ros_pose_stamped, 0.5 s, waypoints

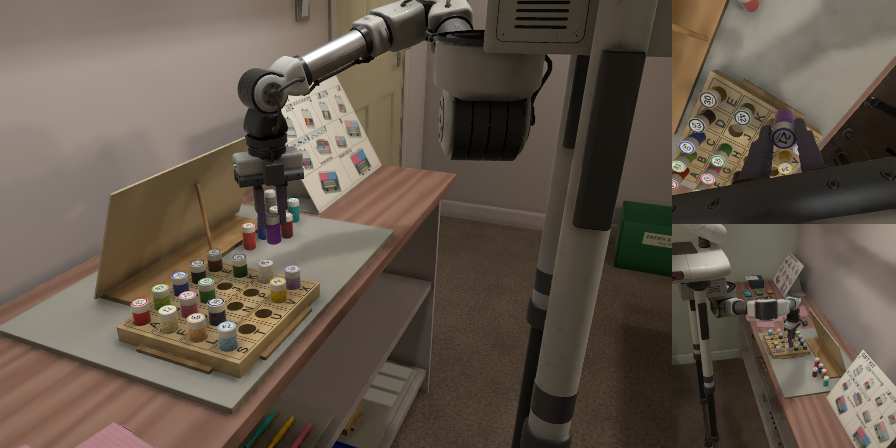R 591 -80 138, -1 -1 -100, -78 -63 1, 25. Base. Camera 188 767 525, 29 -87 -39, -95 -31 -1
pose: {position: {x: 0.5907, y: -0.0802, z: 0.1380}, orientation: {x: 0.902, y: -0.432, z: 0.000, w: 0.006}}
gripper: {position: 0.0252}
base: {forward: 0.0000, left: 0.0000, turn_left: 0.000}

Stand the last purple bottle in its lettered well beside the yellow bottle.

pose: {position: {x: 0.5566, y: 0.0359, z: 0.1411}, orientation: {x: 0.902, y: -0.432, z: -0.002, w: 0.004}}
gripper: {position: 0.0173}
base: {forward: 0.0000, left: 0.0001, turn_left: 0.000}
